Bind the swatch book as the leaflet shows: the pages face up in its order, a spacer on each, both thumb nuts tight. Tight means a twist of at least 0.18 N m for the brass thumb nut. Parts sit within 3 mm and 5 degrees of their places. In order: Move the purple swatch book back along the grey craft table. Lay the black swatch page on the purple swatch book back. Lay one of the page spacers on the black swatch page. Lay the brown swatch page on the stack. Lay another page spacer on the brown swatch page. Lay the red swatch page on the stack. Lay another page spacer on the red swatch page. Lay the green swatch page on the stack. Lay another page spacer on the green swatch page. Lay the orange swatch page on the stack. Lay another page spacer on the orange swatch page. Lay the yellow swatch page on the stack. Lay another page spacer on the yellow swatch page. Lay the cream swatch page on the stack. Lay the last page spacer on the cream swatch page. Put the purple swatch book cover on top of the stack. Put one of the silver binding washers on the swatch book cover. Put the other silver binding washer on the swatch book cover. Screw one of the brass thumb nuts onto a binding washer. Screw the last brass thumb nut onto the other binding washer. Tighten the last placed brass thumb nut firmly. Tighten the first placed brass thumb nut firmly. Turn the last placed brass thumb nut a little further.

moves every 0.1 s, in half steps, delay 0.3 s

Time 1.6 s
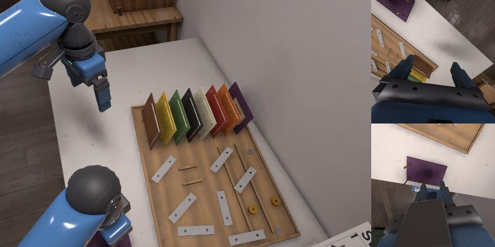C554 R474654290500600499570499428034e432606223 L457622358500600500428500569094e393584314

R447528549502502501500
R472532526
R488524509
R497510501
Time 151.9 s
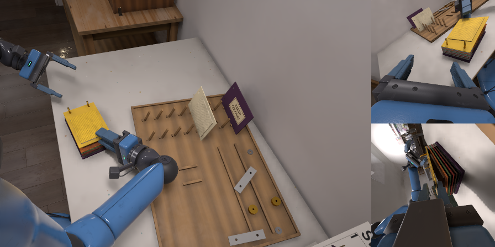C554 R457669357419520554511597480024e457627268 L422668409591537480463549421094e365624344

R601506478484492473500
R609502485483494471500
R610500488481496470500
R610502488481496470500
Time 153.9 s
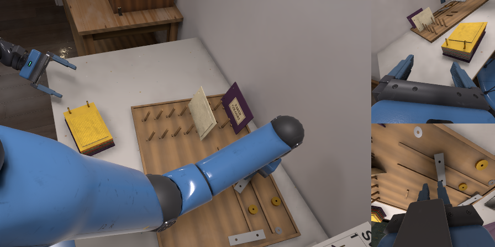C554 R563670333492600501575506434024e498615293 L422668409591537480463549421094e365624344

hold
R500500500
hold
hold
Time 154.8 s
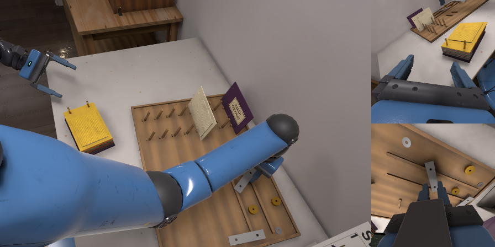C554 R566675334499600499575500434030e498615293 L422668409591537480463549421094e365624344

R500522500
R500522500
R500520500
hold
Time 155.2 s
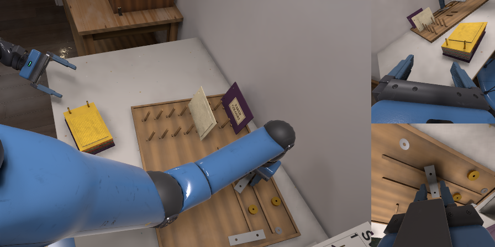C554 R566680334499600500575500434036e498614293 L422668409591537480463549421094e365624344

R500502500
hold
hold
R498498499500500500464
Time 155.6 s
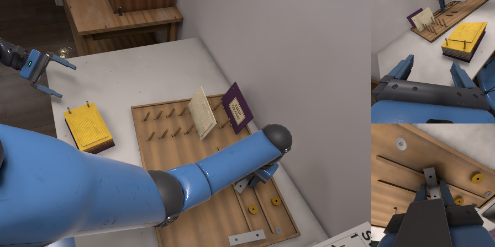C554 R567683334500600500575500434036e498614294 L422668409591537480463549421094e365624344

hold
R500500500
hold
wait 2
R499494502
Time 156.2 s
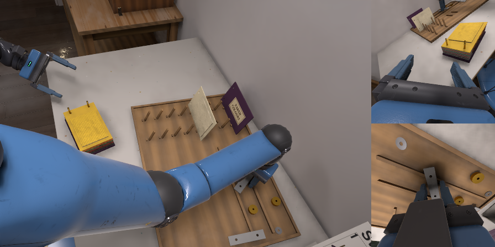C554 R566683334500600500575500434023e498614294 L422668409591537480463549421094e365624344

R497472503498502499500
R487452508496504499500
R457458525492512497500
R430472543490518499500
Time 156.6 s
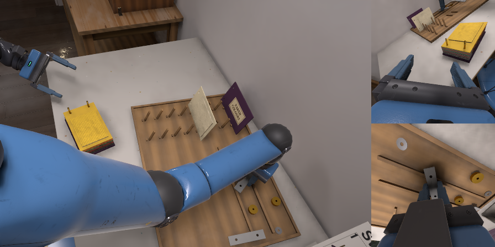C554 R566680334500600499575500434023e498615294 L422668409591537480463549421094e365624344

R416480553490518499500
R414484552490516499500
R411486549492514497500
R411486547494512498500
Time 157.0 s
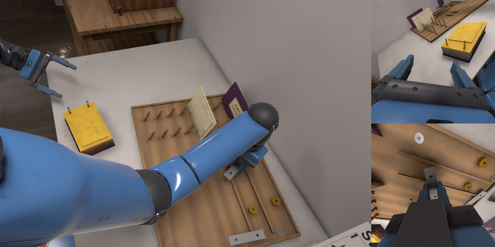C554 R553673343502600493567494426023e490617296 L422668409591537480463549421094e365624344

R408486544497510497500
R409486542498510495500
R409488542499508496500
R407488546501508496500
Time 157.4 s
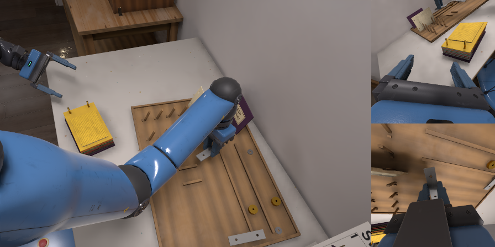C554 R536670352503599488560489421023e483619298 L422668409591537480463549421094e365624344

R406488543501506498500
R407486541503504499500
R406490539504504499500
R403496534
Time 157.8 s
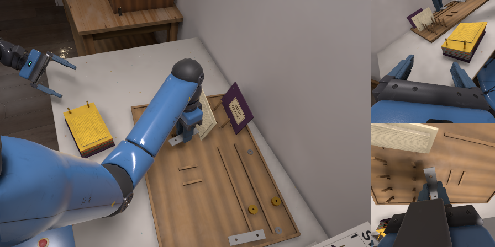C554 R515667362507599487554486417023e475621299 L422668409591537480463549421094e365624344

R401498529503502503500
R400498526505502504500
R398498524505500504500
R396498523504500506500
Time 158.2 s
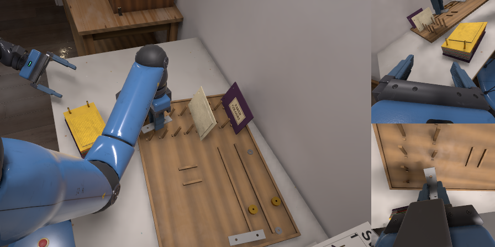C554 R490665371507599489552487416023e467621301 L422668409591537480463549421094e365624344

R397496521504500506500
R397494521505500504500
R397492521505500504500
R400492520505502504500
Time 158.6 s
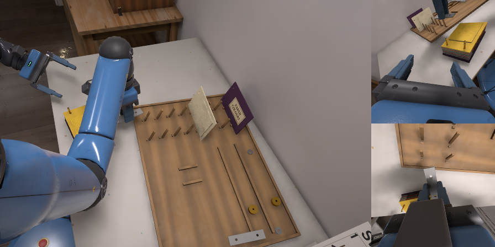C554 R468665376504600493552491415023e461621302 L422668409591537480463549421094e365624344

R402492520507502505500
R409494519509500505500
R438506512507500505500
R473516505
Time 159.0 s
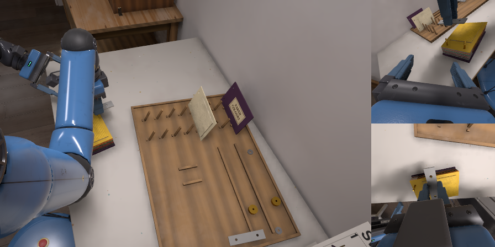C554 R445663380502600497551496414023e454620305 L422668409591537480463549421094e365624344

R493514502
hold
R500500500
R500498500
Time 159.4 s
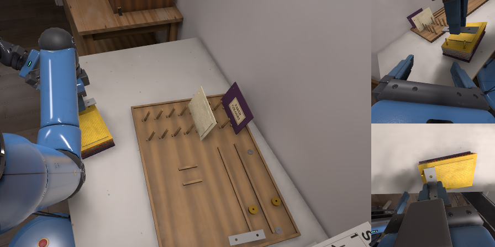C554 R436666382500600500551499414023e452620305 L422668409591537480463549421094e365624344

hold
hold
hold
hold
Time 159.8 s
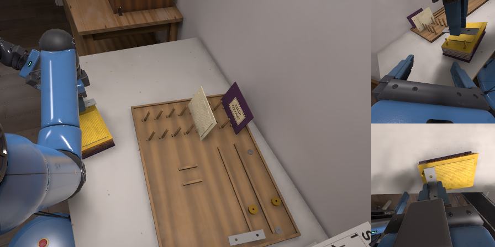C554 R436666382500600500551500414023e452620305 L422668409591537480463549421094e365624344

hold
R492502512
R486506523501500503500
R486508521
R490510516
R495510509
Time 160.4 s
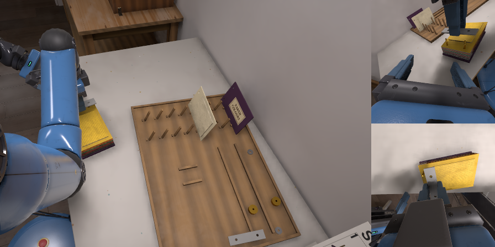C554 R435666384500600500551500414023e451619307 L422668409591537480463549421094e365624344

R499510502
R500510500
R501510498
R500508500
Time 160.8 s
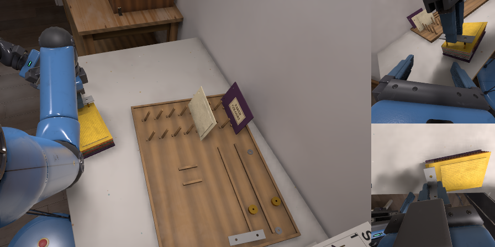C554 R433668387499600500551501414023e450618309 L422668409591537480463549421094e365624344

R500504500
hold
hold
hold
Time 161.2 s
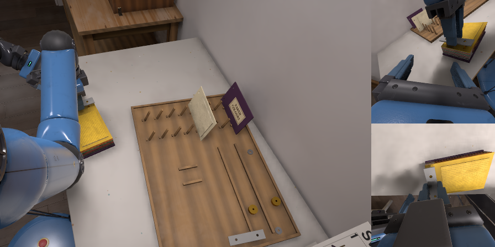C554 R433670387499600500551501414023e451618309 L422668409591537480463549421094e365624344

R500510500
R500518500
R500518500
R500516500
hold
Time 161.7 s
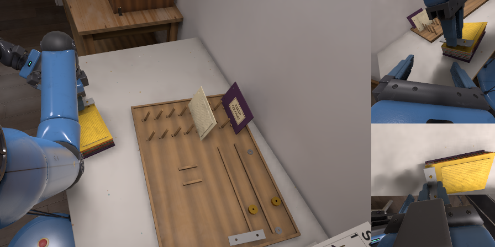C554 R433672387499600500551501414023e451618309 L422668409591537480463549421094e365624344

R501502498
hold
hold
R500500500500500500515
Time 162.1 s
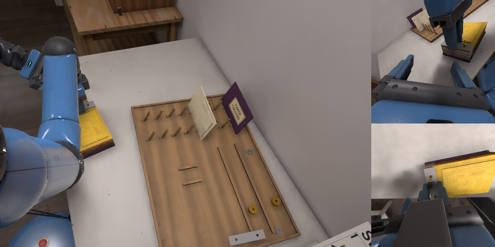C554 R433675387499600500551501414023e451618309 L422668409591537480463549421094e365624344

R500500500500500500509
hold
hold
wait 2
R500494500
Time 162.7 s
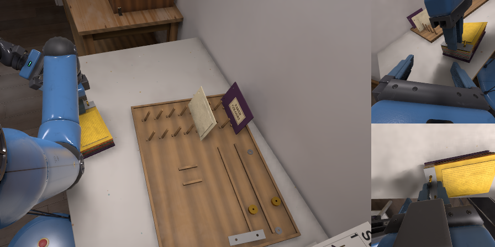C554 R433675387499600500551501414034e451618309 L422668409591537480463549421094e365624344

R500470500
R504448501501496503500
R522460510507488509500
R542484519514478515500
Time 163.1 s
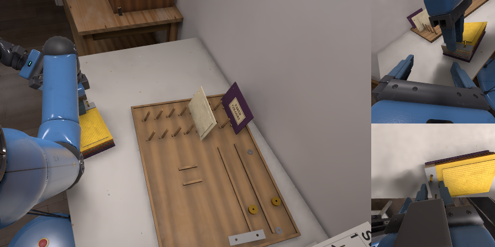C554 R433672387499600500551501414032e451618309 L422668409591537480463549421094e365624344

R566496523519474517500
R584498525522474516500
R594498522521476514500
R599494520521476512500
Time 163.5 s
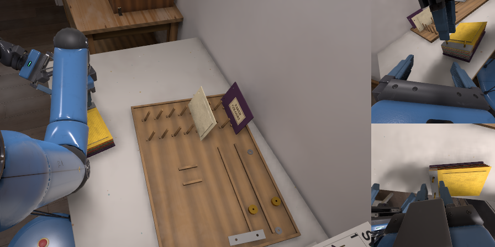C554 R442666391488599509562514423032e456619306 L422668409591537480463549421094e365624344

R601492514524478511500
R601490508524480511500
R601488502525480509500
R603486496528480506500
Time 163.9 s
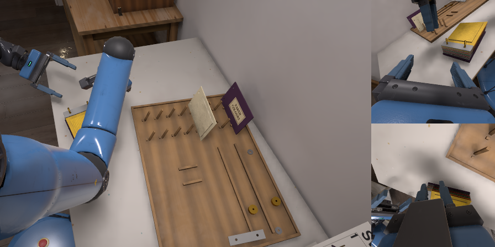C554 R461666395477595520572531438032e463620305 L422668409591537480463549421094e365624344

R601486491528480504500
R600486487529482502500
R597484483532484501500
R592482479534486499500
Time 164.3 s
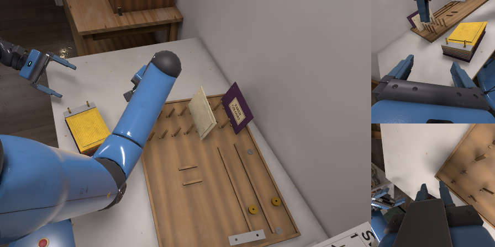C554 R484663395467588535578547457032e471620302 L422668409591537480463549421094e365624344

R587480476533486497500
R583480470534488495500
R580478467534490493500
R577478463535490491500
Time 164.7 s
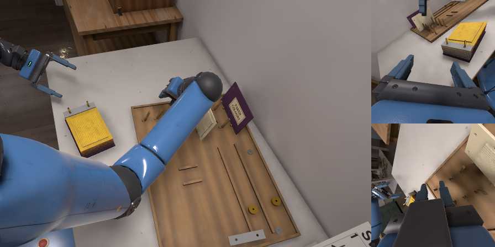C554 R506659391461577551581555480032e479620298 L422668409591537480463549421094e365624344

R575476463534492489500
R573480460534494489500
R574486465534494489500
R573492468533496486500
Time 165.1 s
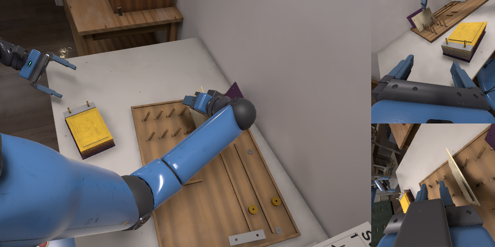C554 R525654382460561568586551504032e486620292 L422668409591537480463549421094e365624344

R564494474533496486500
R551496482530496487500
R522514497518498491500
R495530509
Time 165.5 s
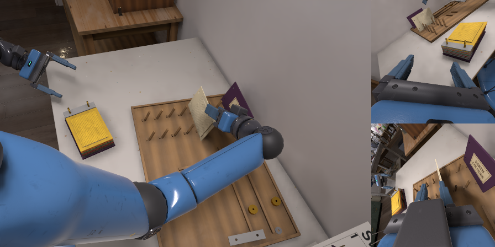C554 R541651375462545581590540519032e493618289 L422668409591537480463549421094e365624344

R488522509501500498500
R495506502500500500500
hold
hold
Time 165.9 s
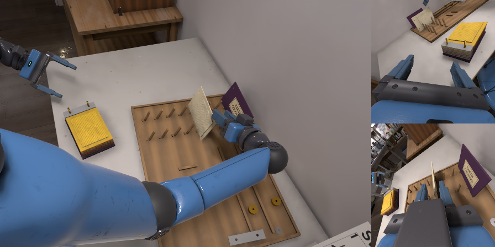C554 R543655375463540584591535523032e495617289 L422668409591537480463549421094e365624344

hold
R489518507500500500492
R479536516
R476544521
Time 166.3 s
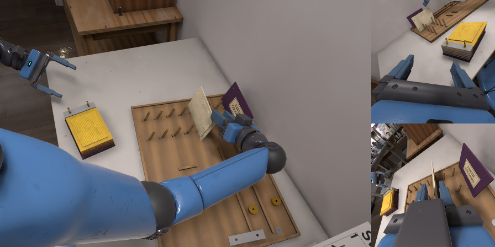C554 R543655375463540584591535523032e495617289 L422668409591537480463549421094e365624344

R476544521
R479540516500500500500
R485532514
R491516507
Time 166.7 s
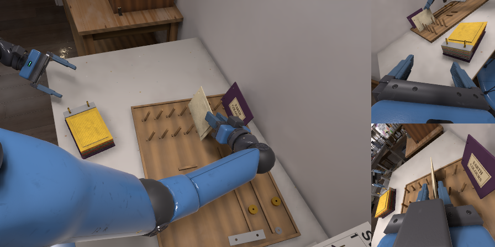C554 R538664379463540584591535523024e494617291 L422668409591537480463549421094e365624344

hold
hold
hold
R500500500500500500476
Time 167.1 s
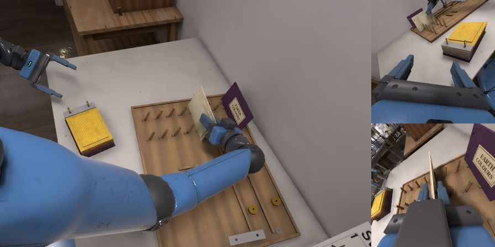C554 R536669381463540584591535524024e494616292 L422668409591537480463549421094e365624344

hold
hold
hold
hold
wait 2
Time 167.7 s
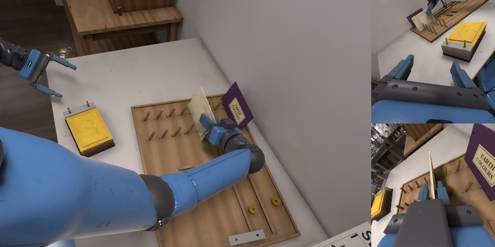C554 R536669381463540584591535524020e495616293 L422668409591537480463549421094e365624344

hold
R506482500
R516452503
R525428507
R532416507
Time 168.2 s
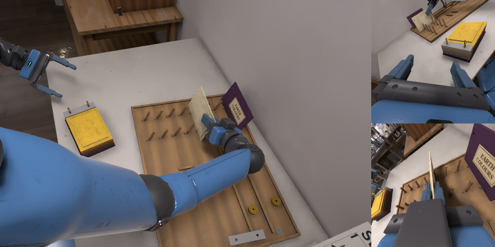C554 R536669381463540584591535524011e495616293 L422668409591537480463549421094e365624344

R520428505500500506500
R497456501497498514500
R465488496495496521500
R432512493492494529500
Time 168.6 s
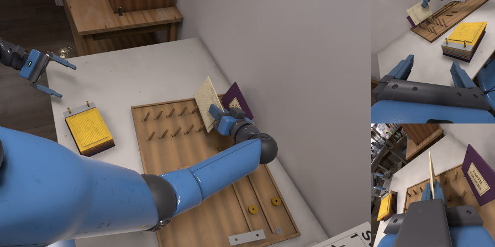C554 R542653383463540584591535523011e496616293 L422668409591537480463549421094e365624344

R410524490492492535500
R400522488492492535500
R395518486490490535500
R393516484490490535500
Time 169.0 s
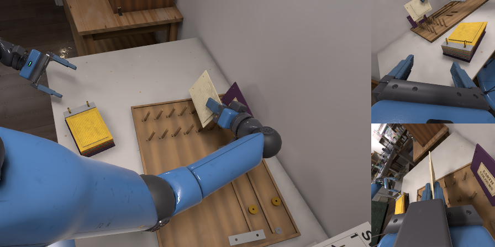C554 R531652382453536580581553524011e492618292 L422668409591537480463549421094e365624344

R394514482488490534500
R395512480488490534500
R393510479488490534500
R392508477486490533500
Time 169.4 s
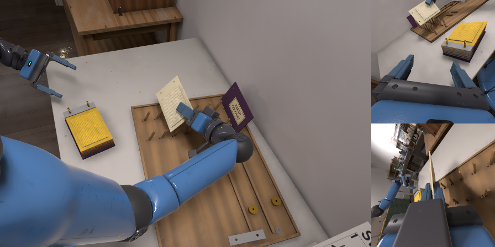C554 R508656378439528574562575523011e480623287 L422668409591537480463549421094e365624344

R394506475484490533500
R395506474485492531500
R397504472487492531500
R400504471484490533500
